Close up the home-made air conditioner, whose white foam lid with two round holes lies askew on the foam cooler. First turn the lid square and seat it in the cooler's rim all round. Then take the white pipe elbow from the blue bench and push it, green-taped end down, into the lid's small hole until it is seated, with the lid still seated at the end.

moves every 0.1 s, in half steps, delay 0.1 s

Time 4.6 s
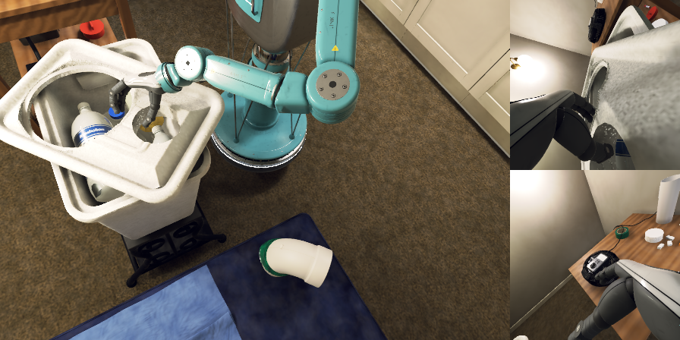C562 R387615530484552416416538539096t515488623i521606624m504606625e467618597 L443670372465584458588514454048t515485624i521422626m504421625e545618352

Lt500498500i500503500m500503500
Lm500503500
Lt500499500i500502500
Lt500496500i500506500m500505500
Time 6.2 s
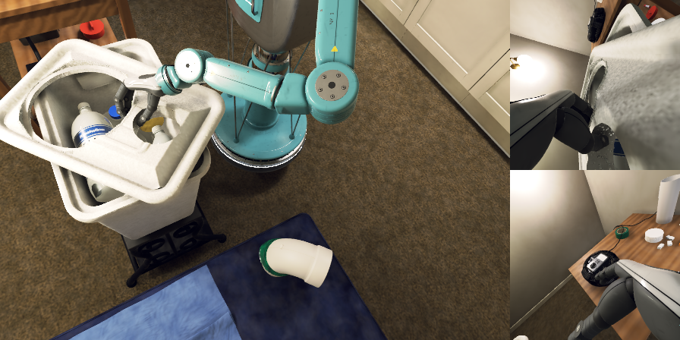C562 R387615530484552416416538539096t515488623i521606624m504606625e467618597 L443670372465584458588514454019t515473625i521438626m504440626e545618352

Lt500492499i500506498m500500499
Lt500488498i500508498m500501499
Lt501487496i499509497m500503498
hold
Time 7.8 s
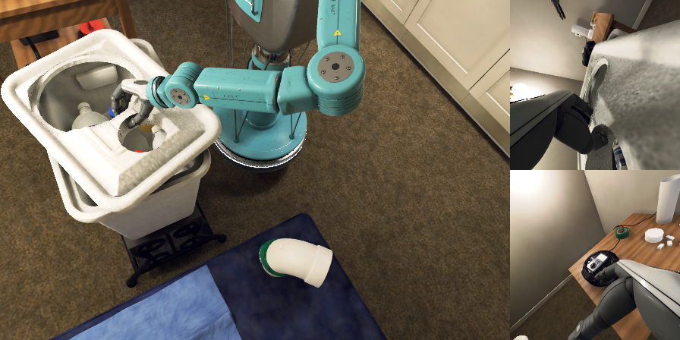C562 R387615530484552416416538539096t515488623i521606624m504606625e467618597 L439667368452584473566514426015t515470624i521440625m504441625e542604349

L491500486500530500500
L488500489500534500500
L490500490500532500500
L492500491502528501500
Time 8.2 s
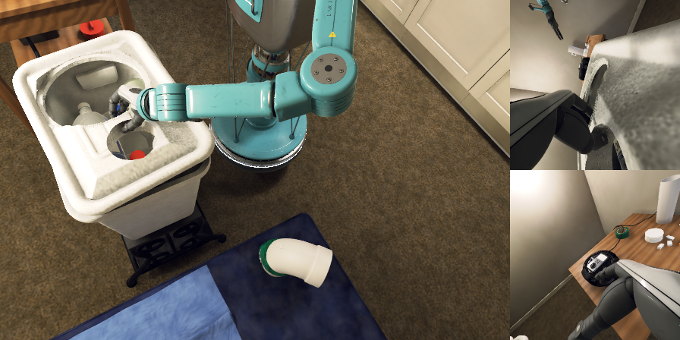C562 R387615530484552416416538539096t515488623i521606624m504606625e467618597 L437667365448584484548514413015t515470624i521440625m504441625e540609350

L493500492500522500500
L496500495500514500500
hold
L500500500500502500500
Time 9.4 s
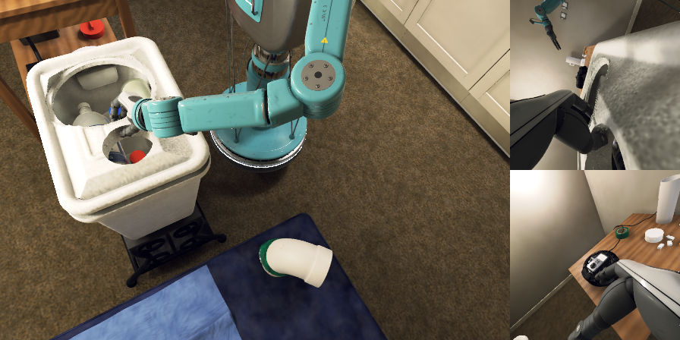C562 R387615530484552416416538539096t515488623i521606624m504606625e467618597 L437672365447584488543514411015t515470624i521441625m504441625e537613352

L500508500t500497500i500502500m500501500
Lt500501500i500499500m500499500
L500504500t500501500i500499500m500498500
Lt500502500i500498500m500498500
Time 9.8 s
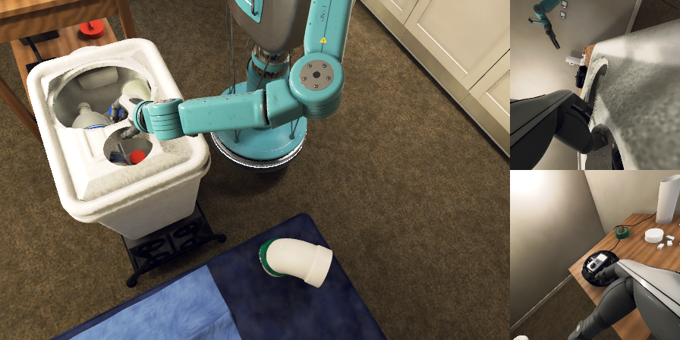C562 R387615530484552416416538539096t515488623i521606624m504606625e467618597 L437673365447584488543514411017t514472625i521439626m504440625e537613352

Lt500502500i500497500m500497500
Lt501505500i500493500m500493500
Lt501507500i500491500m500491500
Lt501504500
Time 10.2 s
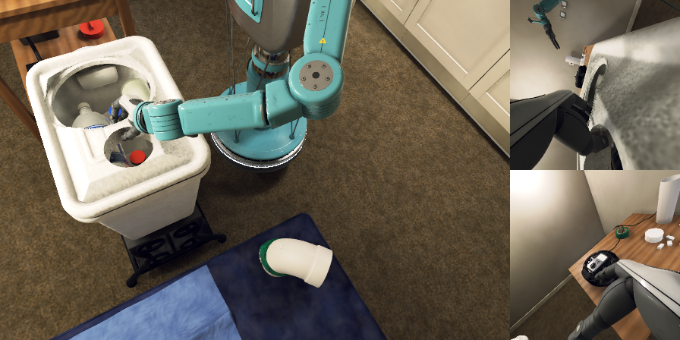C562 R387615530484552416416538539096t515488623i521606624m504606625e467618597 L437674365447584488543514411029t515476625i521433626m504433625e537613352

hold
hold
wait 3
L504474501
L510448503
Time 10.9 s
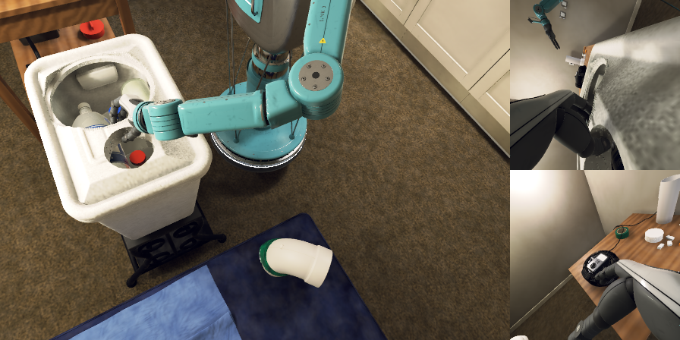C562 R387615530484552416416538539096t515488623i521606624m504606625e467618597 L437673365447584488542514411034t515478625i521429626m504429625e537612351

L519422501502498501500
L527410500505496504500t500501500i500498500m500498501
L547412487511490505500e568458488
L569428474515484506500m500498500e589462494
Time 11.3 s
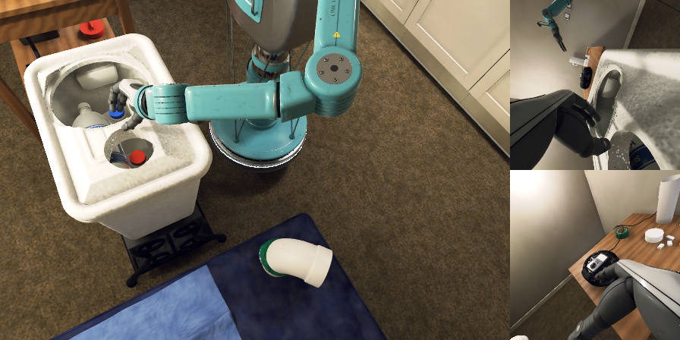C562 R386615530484552416416538539096t515488623i521606624m504606625e467618597 L441657365446583489544517412035t515478625i521428626m504428626e547604349

L587454462518478509500t500504500i500497500m500496500
L597476459520474510500t500502500i500499500m500498500
L602496456521472508500t500506500i500495500m500495500
L596506457518472506500t500502500i500499500m500499500
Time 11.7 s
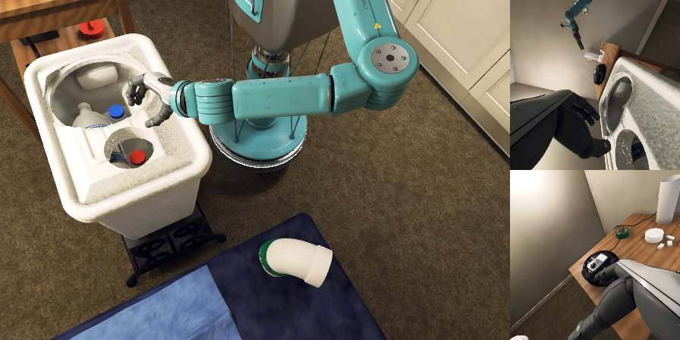C562 R387615530484552416416538539096t515488623i521606624m504606625e467618597 L460648358443581490557531424041t515481625i521426626m504425626e570598351

L568508468512478504500t500506500i500494500m500494500
L537508483508486503500
L522508491504492501500
L520506490504494501500
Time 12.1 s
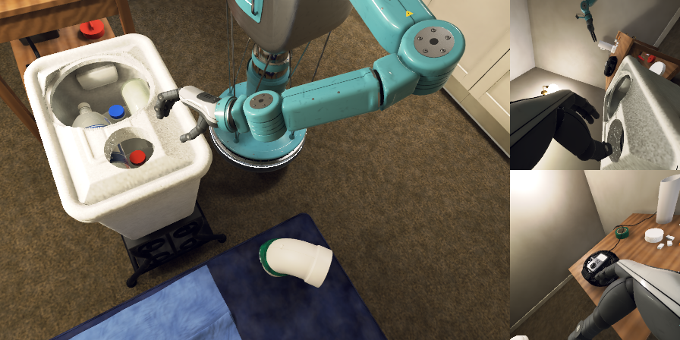C562 R387615530484552416416538539096t515488623i521606624m504606625e467618597 L472649352441580489566539435052t515487625i521420626m504419626e580594355

L522504491504494501500
Re500498500 L523504489503494500500e520502510
Re502498501 L520506493503494500500e522512511
L519504491503494502500e521512513
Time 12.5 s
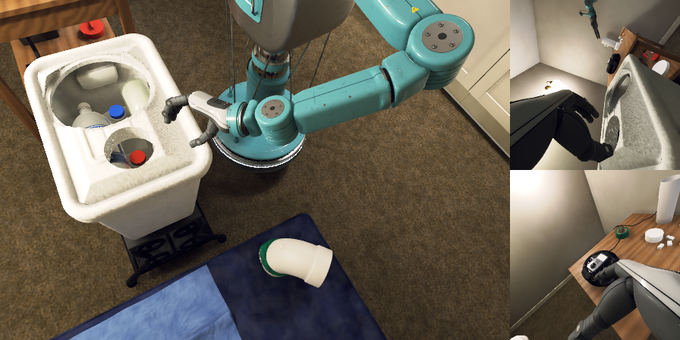C562 R387615530484552416416538539096t515488623i521606624m504606625e467618597 L477650350442581488568540439054t515487625i521419626m504419626e583594356

L520506493504492501500e521508513
Re498500499 L538512486507486500500t500503500i500497500m500497500e535514520
Re500498500 L565520473512476501500e559524538
L584528467515468503500t500504500i500496500m500496500e573530553
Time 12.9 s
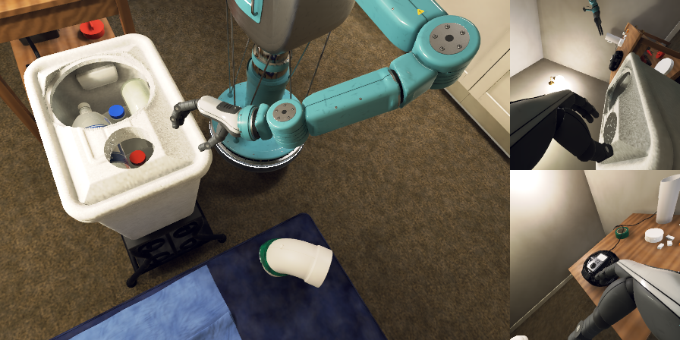C562 R386615530484552416416538539096t515488623i521606624m504606625e467618597 L483652347442580486573543447056t515489625i521418626m504417626e592597361

Re498504499 L590534469516466502500t500504500i500496500m500497500e574538562
L584534470514466501500t500505500i500495500m500496500e565546567
L581534470514464501500t500504500m500496500e556546569
L580540472513464499500t500505500i500496500m500495500e549546571
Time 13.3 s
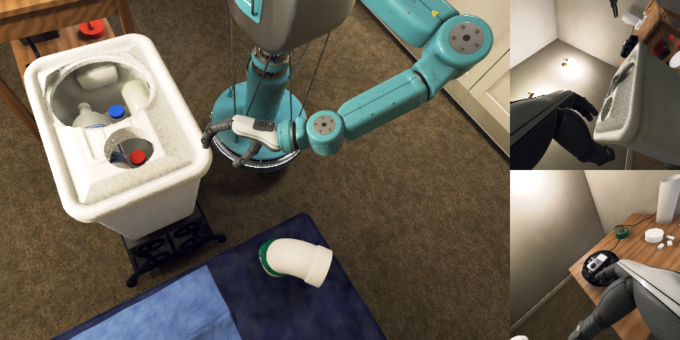C562 R386615530484552416416538539096t515488623i521606624m504606625e467618597 L501659341445581481582549471066t515494625i521412626m504413626e605606375

L575542473512464497500t501504500i500496500m500496500e539542566
L571542475511464495500t500506500i500495500m500495500e533536564
L568542475510462497500i500496500m500496500e527526557
L565542479510462497500t500506500i500495500m500494500e522516548
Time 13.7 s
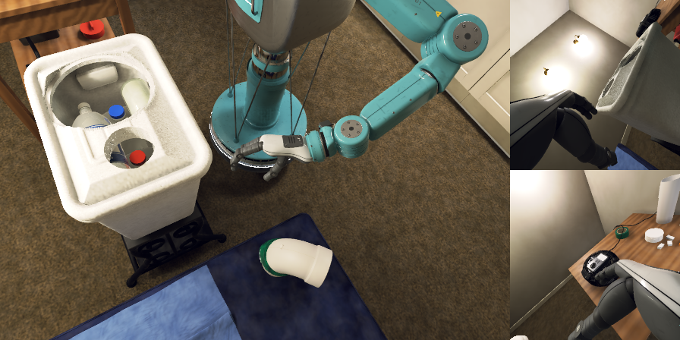C562 R386615530484552416416538539096t515488623i521606624m504606625e467618597 L517667335452584475587549498078t515500625i521407626m504407626e612614389

L560544479509462494500e518510540
L557548480508464493500t500505500i500495500m500495500e512508531
L554550480505464494500e510510530
L551550481503462492500t500504499i500495499m500495499e505512524
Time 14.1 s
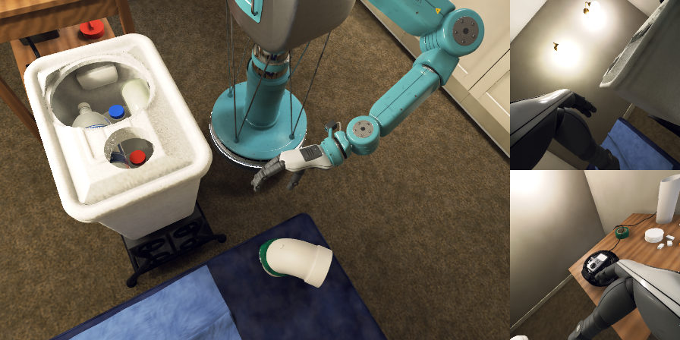C562 R387615530484552416416538539096t515488623i521606624m504606625e467618597 L530677331462587468586546524090t515506625i521401626m504401626e615616396

L546552482504462491500
L538548486503466492500t501505499i500496499m500495500
L528540489502474494500i500497499
L522530491500480493500
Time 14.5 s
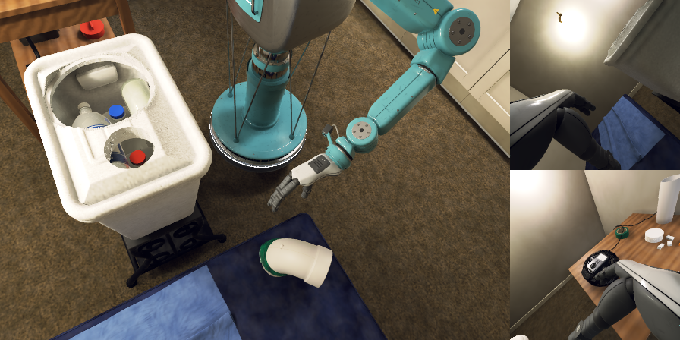C562 R387615530484552416416538539096t515488623i521606624m504606625e467618597 L540688328476589463579541546096t515511623i521395625m504396625e615618399

L518526489500482493500e496512499
L515524489499484494500m501499500e495526514
L511518495500490497500e497522515
Lm500499500e498510509
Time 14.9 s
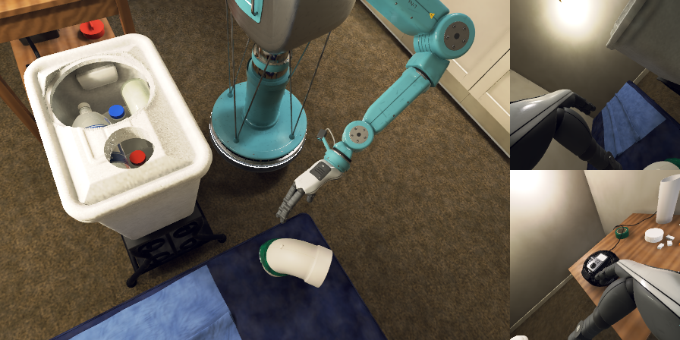C562 R386615530484552416416538539096t515488623i521606624m504606625e467618597 L544693325484590460574538556096t516512623i521398625m504394626e614622400

hold
hold
hold
hold
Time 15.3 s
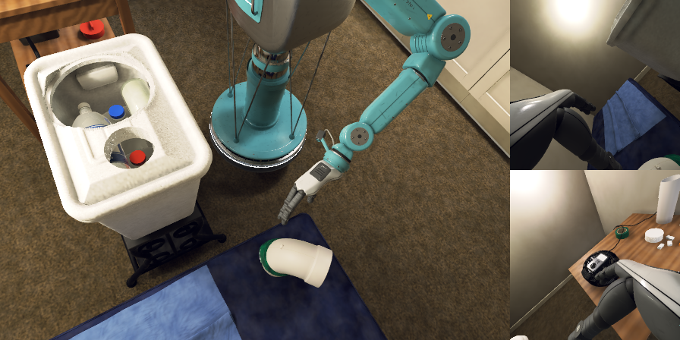C562 R387615530484552416416538539096t515488623i521606624m504606625e467618597 L544693326484590460574538556096t516512623i521398625m504394626e614622400

hold
L501500498501500498500
L506498495
L514496491501498496500
L523494485500496493500
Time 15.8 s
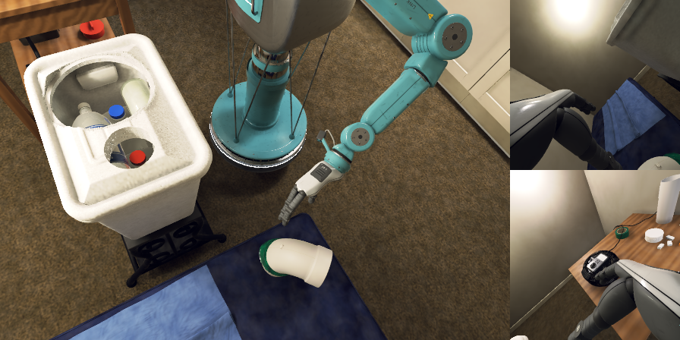C562 R387615530484552416416538539096t515488623i521606624m504606625e467618597 L546693325486591461574536557096t516512623i521398625m504394626e615620399

L527490480500498490500
L531488475501498488500
L531484471501498488500
L529482467499496487500e497448460
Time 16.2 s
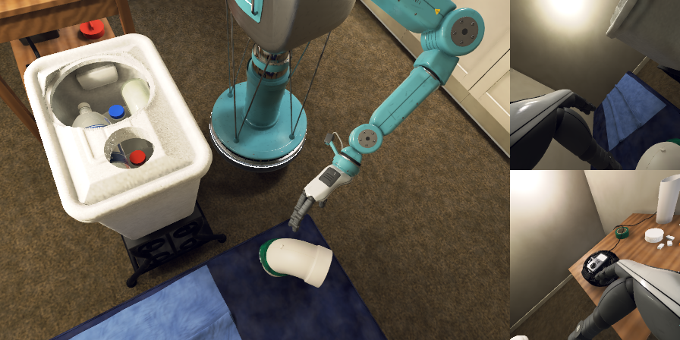C562 R387615530484552416416538539096t515488623i521606624m504606625e467618597 L553690319495592461576529558096t516512623i521398625m504394626e615613394

L526480465499498487500e493442452
L518480461499498487500e484438448
L508480462499500487500e477440446
L495484466501502488500e468444442
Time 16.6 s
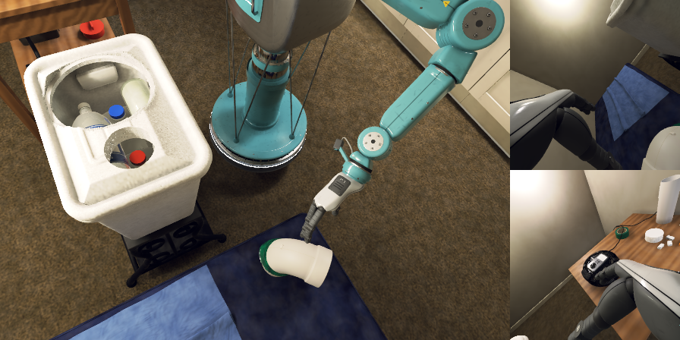C562 R387615530484552416416538539096t515488623i521606624m504606625e467618597 L557686312502592461577523559096t516512623i521398625m504394626e612601384

L481492471503502490500e457448436
L468502476505502494500e449458435
L457512484506504495500e442470437
L450522493507504498500e436482438
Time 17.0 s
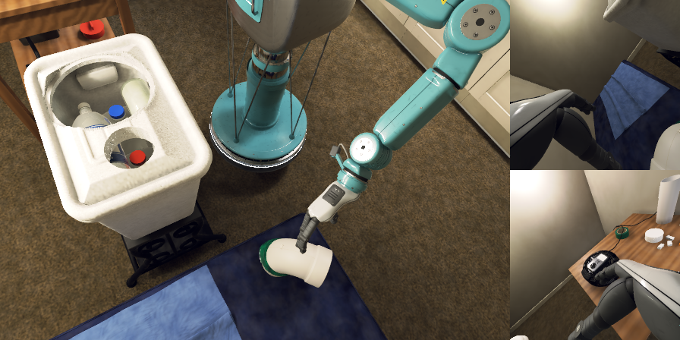C562 R387615530484552416416538539096t515488623i521606624m504606625e467618597 L551686307507593464580517558096t516512623i521398625m504394626e602592370

L447530501506502499500e436490445
L454530501e442502455
L463530500499498502500e449508465
Re502494501 L471524496494494501500e456510472
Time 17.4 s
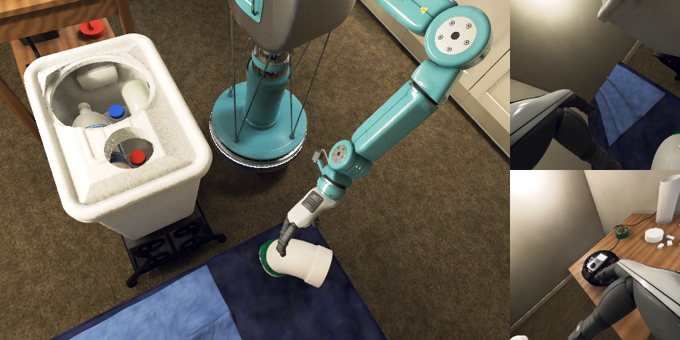C562 R386615530484552416416538539096t515488623i521606624m504606625e468617597 L541692307506594465580516558096t516512623i521398625m504394626e591591361

Re500498503 L478526499492492501500e461516476
L481530506493492502500e469522482
Re497506498 L485532511495492504500e471526486
L491536513495490504500
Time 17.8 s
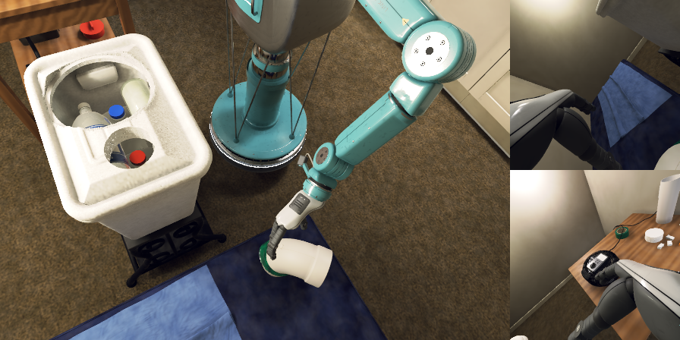C562 R386615530484552416416538539096t515488623i521606624m504606625e467617597 L537698307507592461576520561096t516512623i521398625m504394626e583595356

L497542520496488505500
L502540521498486506500
L511540525499486504500
L517540527498486503500e495538504
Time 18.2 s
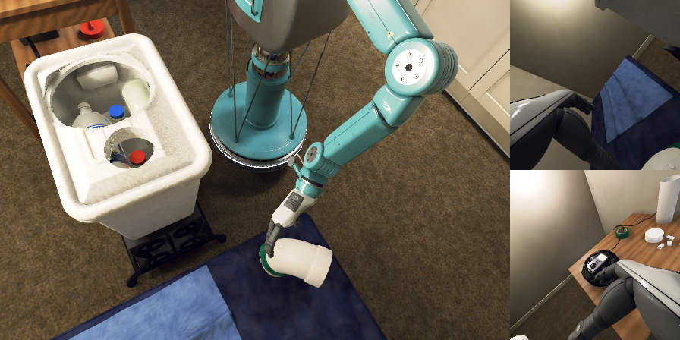C562 R387615530484552416416538539096t515488623i521606624m504606625e467618597 L537706311507592460569524568096t516512623i521398625m504394626e579602355

L521538528498486503500e506536509
L530536527498484503500
L532530524498484503500
L528522516496486502500
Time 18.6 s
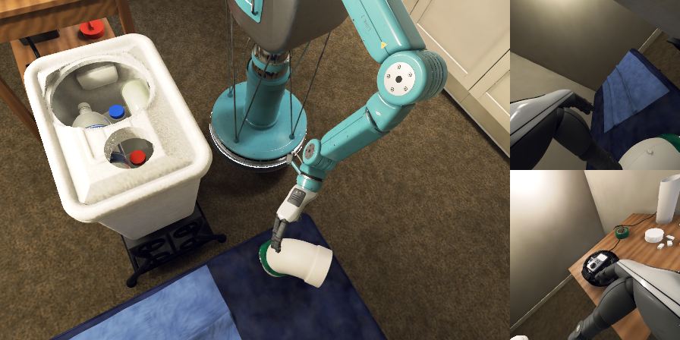C562 R387615530484552416416538539096t515488623i521606624m504606625e467618597 L542713316509591459561527574096t516512623i521398625m504394626e580609357

L532518514496486499500e510520510
L531512508497488498500e515514511
L528508506497490498500
L520502503495492496500
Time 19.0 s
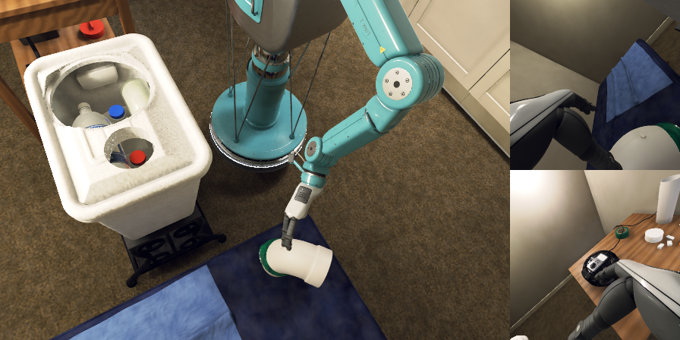C562 R387615530484552416416538539096t515488623i521606624m504606625e467618597 L548716319513590458555529579096t516512623i521398625m504394626e582612359

L516502502497494498500
L510502500498496499500
L504500501
hold
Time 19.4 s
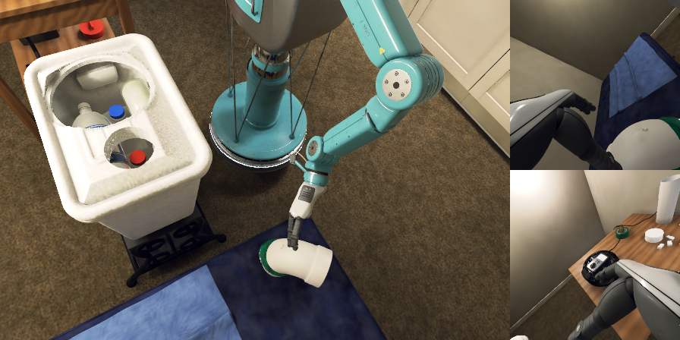C562 R387615530484552416416538539096t515488623i521606624m504606625e467618597 L551716319515589457552530580096t516512623i521398625m504394626e582613359

L500500500
hold
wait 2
R500508500e494522491 L500508500
R498524499e485558477 L502524501e503524502
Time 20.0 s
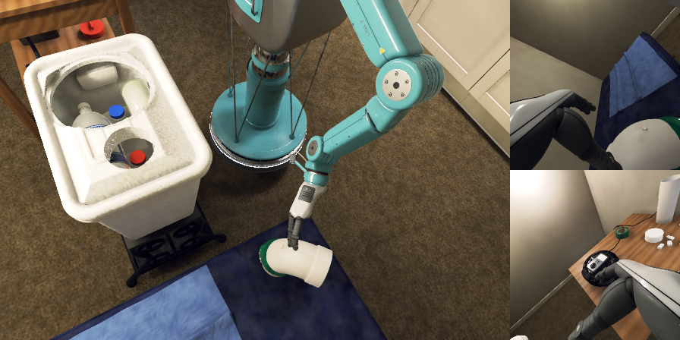C562 R387616530484552416416538539096t515488623i521606624m504606625e467619596 L551717319515589457553530580096t516512623i521398625m504394626e582613359

R497540498e479586467 L502538501e503540502
R498546499e478592466 L502544501501500498500e500544500
R500538500e478582469 L498538499e497538498
R502522501e481562471 L498524499e498526499
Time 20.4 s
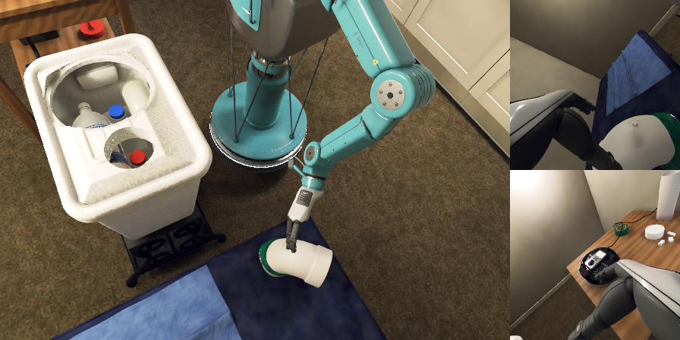C562 R386625530484552416416538539096t515488623i521606624m504606625e463637590 L551725319516589457553529580096t516512623i521398625m504394626e582622359

R502506501e487532481 L498508499499500502500
Re494510491
hold
R500502500
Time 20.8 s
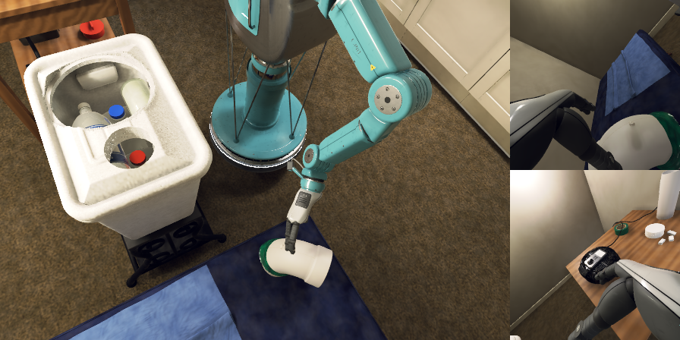C562 R386625530484552416416538539096t515488623i521606624m504606625e461642587 L551726319515589457553530580096t516512623i521398625m504394626e582623359

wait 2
Li500496499
Lt500505498i500491496m500498498
Lt500513494i500483491m500490494
Lt499519488i500480487m500485490
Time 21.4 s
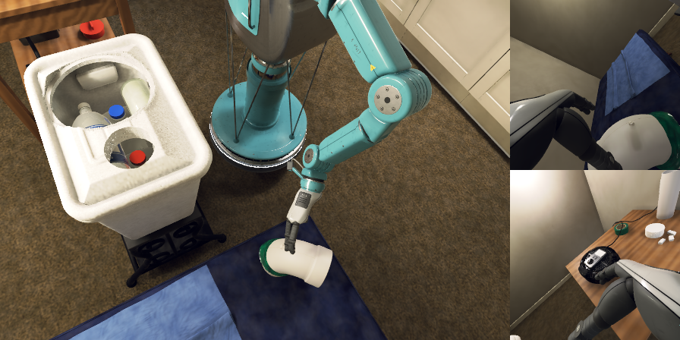C562 R386625530484552416416538539096t515488623i521606624m504606625e461642587 L551726319515589457553529580096t516517621i521389621m504390623e582623359

Lt498518486i500482486m500483488
Lt497511490i500488490m500486489
Lt500506494m500490493
Li500498498m500495496
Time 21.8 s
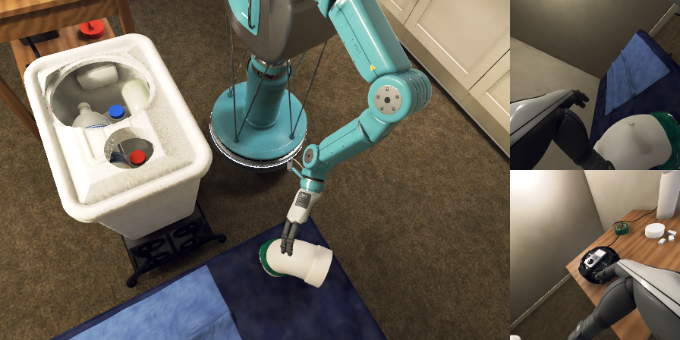C562 R386625530484552416416538539096t515488623i521606624m504606625e461642587 L551726319515589457553529580096t513535608i521371608m504373611e582623359

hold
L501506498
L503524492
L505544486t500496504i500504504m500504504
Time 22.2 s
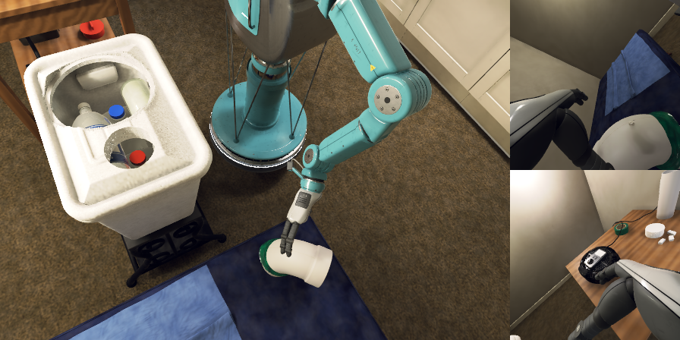C562 R386625530484552416416538539096t515488623i521606624m504606625e461642587 L551728318515589457553529580096t515537606i521370607m504370608e582625360

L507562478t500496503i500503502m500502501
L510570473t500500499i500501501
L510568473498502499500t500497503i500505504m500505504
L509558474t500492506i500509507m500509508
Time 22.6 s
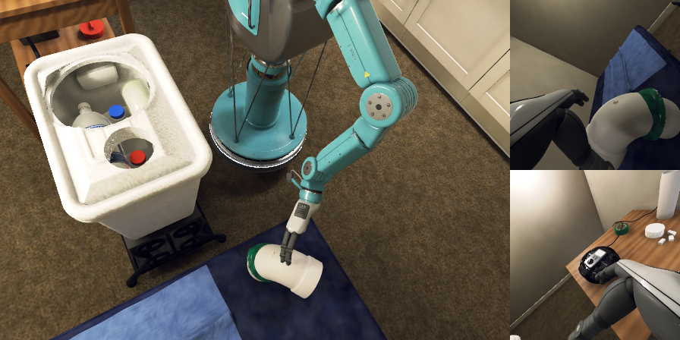C562 R386625530484552416416538539096t515488623i521606624m504606625e461642587 L553740314515589457553529580096t515534608i521373609m504372610e581639366

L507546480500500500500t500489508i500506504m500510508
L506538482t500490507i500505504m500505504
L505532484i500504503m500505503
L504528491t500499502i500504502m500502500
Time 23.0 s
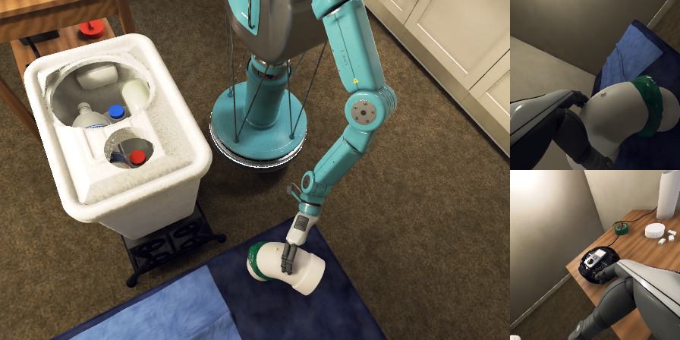C562 R386625530484552416416538539096t515488623i521606624m504606625e461641587 L554749309515589456553530579096t515523617i520378614m503380618e577648370

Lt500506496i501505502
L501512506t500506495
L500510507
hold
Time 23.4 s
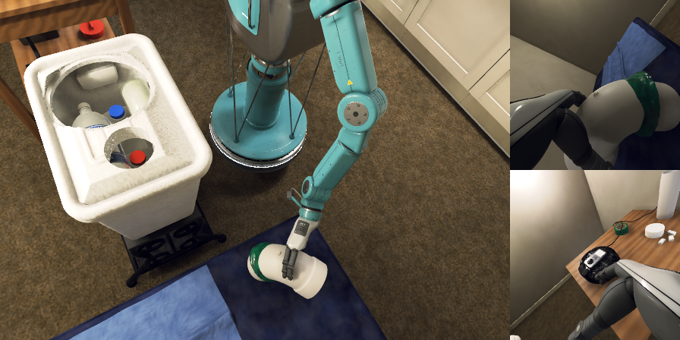C562 R386625530484552416416538539096t515488623i521606624m504606625e461642587 L555751307515588455552531579096t515527615i519377613m502380617e576650371

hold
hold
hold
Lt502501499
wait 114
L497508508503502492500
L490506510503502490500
